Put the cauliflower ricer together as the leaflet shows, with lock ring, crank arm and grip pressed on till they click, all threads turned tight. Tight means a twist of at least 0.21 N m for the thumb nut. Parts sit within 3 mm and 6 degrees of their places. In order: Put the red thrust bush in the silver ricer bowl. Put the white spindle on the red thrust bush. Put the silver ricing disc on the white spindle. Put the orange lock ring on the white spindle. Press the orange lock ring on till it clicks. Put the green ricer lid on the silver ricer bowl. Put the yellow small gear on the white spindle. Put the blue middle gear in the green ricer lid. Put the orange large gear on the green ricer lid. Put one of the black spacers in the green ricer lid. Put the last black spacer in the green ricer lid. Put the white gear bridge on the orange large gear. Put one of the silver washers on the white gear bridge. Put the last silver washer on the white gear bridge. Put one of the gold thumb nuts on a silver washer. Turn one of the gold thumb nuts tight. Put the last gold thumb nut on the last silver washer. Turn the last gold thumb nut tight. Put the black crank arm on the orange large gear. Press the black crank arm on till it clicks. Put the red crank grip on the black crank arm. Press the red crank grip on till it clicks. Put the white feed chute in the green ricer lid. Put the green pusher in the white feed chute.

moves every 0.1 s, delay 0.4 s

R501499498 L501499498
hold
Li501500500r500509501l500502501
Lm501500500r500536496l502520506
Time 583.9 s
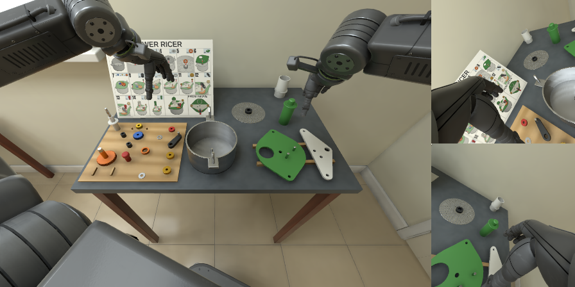C549 R559569348500600500540500592081t513490603i518589604m503590605r489590602l476588586e594516264 L461562356500600500460500408081t513510603i518411604m503410605r489410602l476412586e388536296 E523549

R500500499 L500499499i502500500m502500500r502554473l505545497
Lr502544457l506551473
Lr502520462l504533460
hold
Ll500500488
Lr500500498l500499497
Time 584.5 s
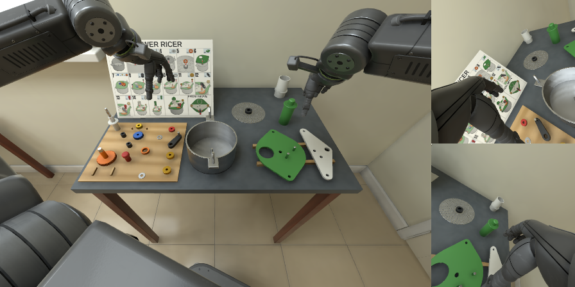C549 R559569348500600499540500592081t513490603i518589604m503590605r489590602l476588586e594516264 L461562356500600500460500408081t513510603i519411604m504410605r489447596l479435591e388536296 E523549

Lr500500498l500499498
Ri501500500r500491501l500498501 Ll500500498
Rm501500500r500464495l502480506 Ll500500499
Ri502500500m502500500r502446473l505455497 Lr500500499
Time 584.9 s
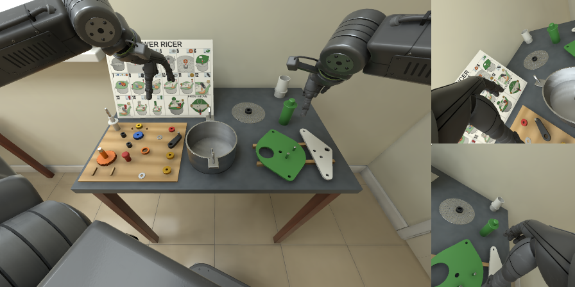C549 R559569348500600499540500592081t513490603i518589604m503590605r489590602l476588586e594516264 L460562357500600500460500408081t513511603i520411604m505410605r491467558l482467552e388536296 E523549

Rr502457456l506449473
Rl503468461 Lr500499499
Rl502490471
Rl500500486
Rr500500496l501500495
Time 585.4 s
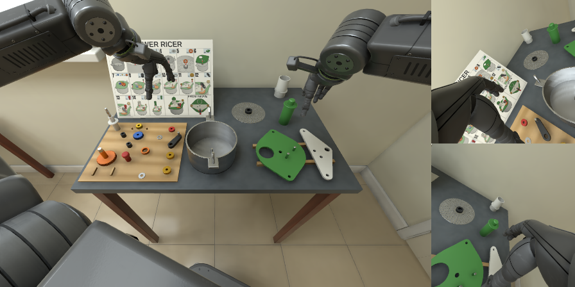C549 R559569348500600499540500592081t513490603i519589604m505590605r490542587l479553589e594516264 L460562357500600500460500408081t513511603i520411604m505410605r492467556l482467550e388536296 E523549

Rr500500498l500500498 L499496501500501500500
Rr500500498l500500499 L497490506500504500500i500501500
Rr500500499 L494495515500508500500t500494501i500509501m500506500e503505506
L490508525501513500500t500489501i500514501m500512500
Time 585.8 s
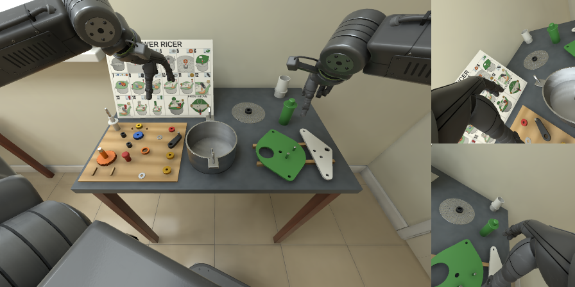C549 R559569348500600499540500592081t513489603i520589604m505590605r491533559l482532552e594516264 L460562357500600500460500408081t513511603i520411604m505410605r492466556l482467550e388536296 E523549

L488525531500516500500t500489501i500514501m500512500
Rr500501499 L487536531501520500500t500488500i500512500m500512500
L489543527501521500500t500488500i500511500m500512500
L490546522501522500500t500488500i500510500m500512500e502515507
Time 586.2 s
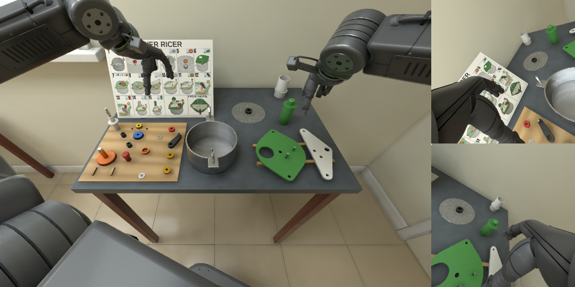C549 R559569348500600500540500592081t513489603i520589604m505590605r491533557l482533551e594516264 L459560360500600500455500411079t513507604i520417605m505414605r492466556l482467550e389535297 E523549

L492548518501523500500t500495500i500505500m500505500
R501499498 L493550515501523500500t500496500i500503500m500505500
L495552512501523500500t500497500
L496554510501523500500t500496500m500503500
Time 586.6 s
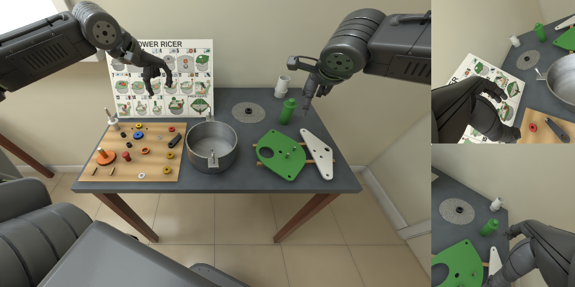C549 R559569348500600499540500592081t513489603i520589604m505590605r491534556l482532550e594516264 L456572369500600499437499422048t513492605i520433606m505430605r492466556l482467550e389539299 E523549

L497557507501522500500t500495499i500503499m500503499
L498559505501520500500t501483496i499509498m500509497r500500498l501500498
L498555502501515500500t500499500i500499500m501500500r500500499l501500500
L499546500501509500500m500498501r500500501
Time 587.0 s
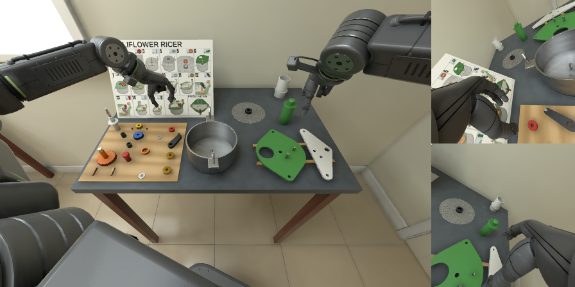C549 R559569348500600500540500592081t513489603i520589604m505590605r491534556l482532550e594516264 L453588374500600499419499441037t513486605i520437606m505436605r492466556l482467550e391543301 E523549

L499531499t499508502r500500501l500500501
L500517499
Lm500499500
hold
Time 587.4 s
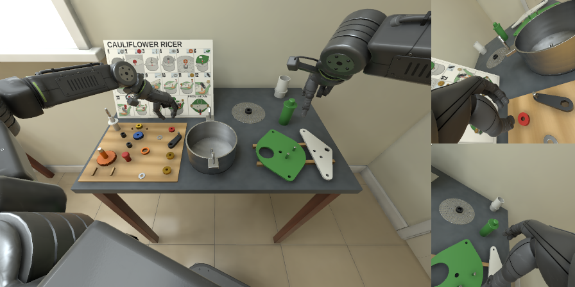C549 R559569348500600499540500592081t513489603i520589604m505590605r491534556l482532550e594516264 L453607376500600500409500459025t513478603i519441605m506440604r492466555l482467550e394546306 E523549

hold
hold
hold
hold
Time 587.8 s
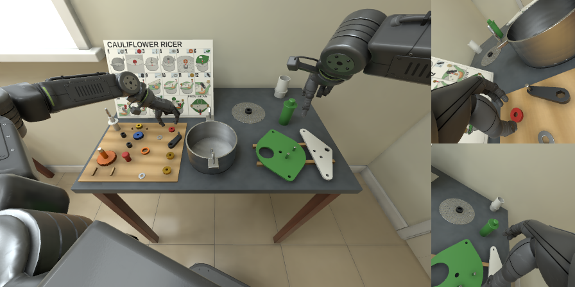C549 R559569348500600500540500592081t513489603i520589604m505590605r491534556l482532550e594516264 L453613377500600500408500460034t512484605i520437605m505438605r492466556l482467550e395548307 E523549

L501498497
hold
L501498497
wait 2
L501500498
L500507499500501500500e504500504
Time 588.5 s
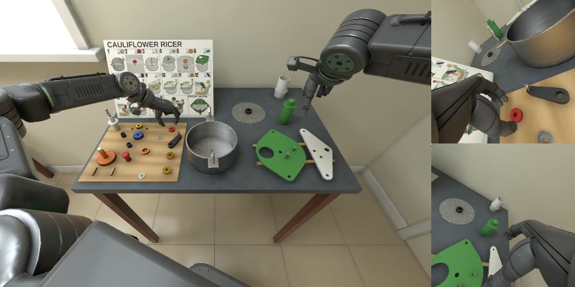C549 R559569348500600499540500592081t513489603i520589604m505590605r491534556l482532550e594516264 L453613376500600500408500460034t512484605i520437605m505437605r492466556l482467550e395548307 E523549

L500515499e505501505
L500520499
L500519499
L500513499
hold
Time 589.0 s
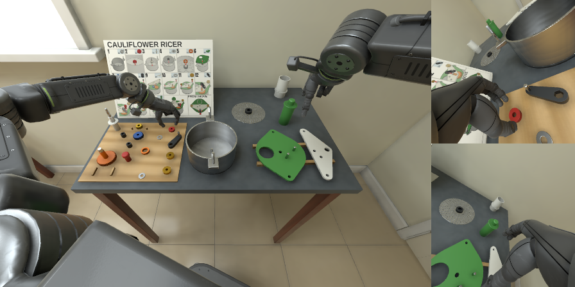C549 R559569348500600499540500592081t513489603i520589604m505590605r491534556l482532550e594516264 L453614376500600500408500461034t512484605i520437605m505437605r492466556l482467550e395548307 E523549

L501502498
Lt500496500i500503500m500503500
Lt500490500i500508500m500508500
Lt500495500i500505500m500504500
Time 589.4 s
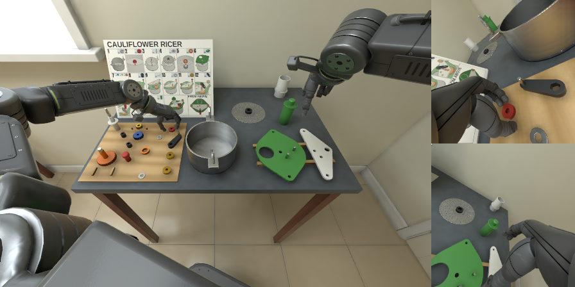C549 R559569348500600499540500592081t513489603i520589604m505590605r491534556l482532550e594516264 L452620376500600500408500461034t512484605i520437605m505437605r492466556l482467550e396549309 E523549

Lt501493498i500503499m500503499r500500499l500500499
Lt501489497i500504499m500504499r500500497l500500498
Lt501488497i499506499m500506499l501500498
L500497499i499506499l501500498
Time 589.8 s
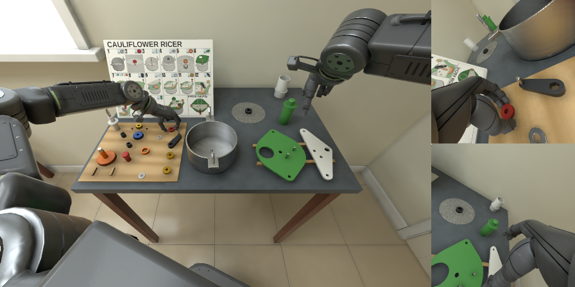C549 R559569348500600499540500592081t513489603i520589604m505590605r491534556l482532550e594516264 L453620376500600500408500461024t512479605i520442605m505442605r492466556l482467550e396550309 E523549

L501488499m500506498r500500498l501500498
L502477498i499506498r500500498
L508461493r500500498l500500498
L515448487
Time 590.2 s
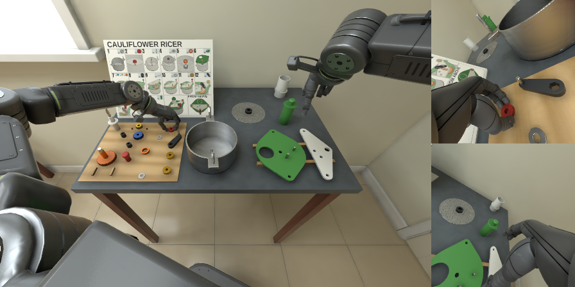C549 R559569348500600499540500592081t513489603i520589604m505590605r491534556l482532550e594516264 L453620376500600500408500461020t513475604i520443605m505443605r492466553l482467548e397550309 E523549

L526443479r500500498l500500498
L535445473
L544452467
L550461462t500489497i500505499r500499498l500499499e505484503
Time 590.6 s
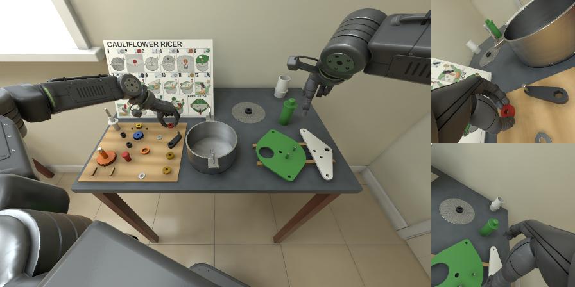C549 R559569348500600499540500592081t513489603i520589604m505590605r491534556l482532550e594516264 L454612375500600500408500461020t513476604i520444605m506443605r492467551l482467546e395548307 E523549

L555472459
L557483457
L558498456
L556512457r500499499l500499499
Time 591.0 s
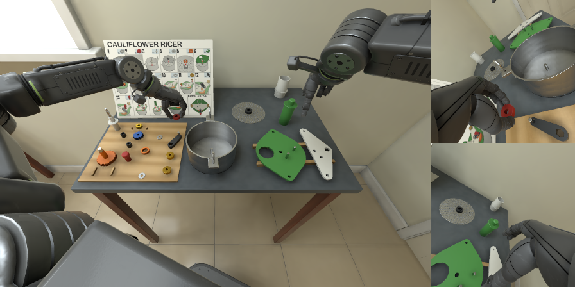C549 R559569348500600499540500592081t513489603i520589604m505590605r491534556l482532550e594516264 L465596368500600500408500461020t513476604i520444605m506444605r492467549l482467545e393545305 E523549

L547532464
L535546472
L521550482
L511544490r499499499
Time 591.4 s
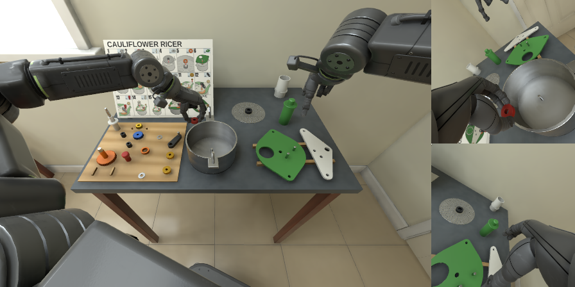C549 R559569348500600499540500592081t513489603i520589604m505590605r491534556l482532550e594516264 L483591355499600501408499461019t512476604i520444605m506443605r492466548l482466544e397540308 E523549

L504529495500501499500
hold
hold
hold
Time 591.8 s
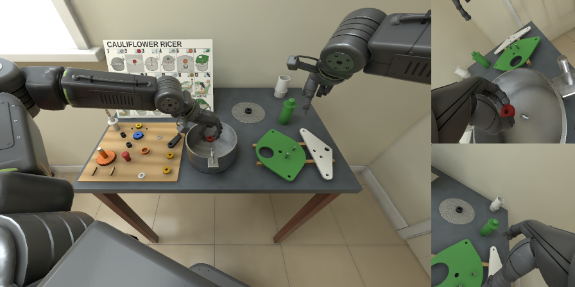C549 R559569348500600499540500592081t513489603i520589604m505590605r491534556l482532550e593516264 L493604347499600500408499461019t512476604i520444605m506443605r492465547l482465543e403540314 E523549

hold
hold
hold
L501502499501500498500
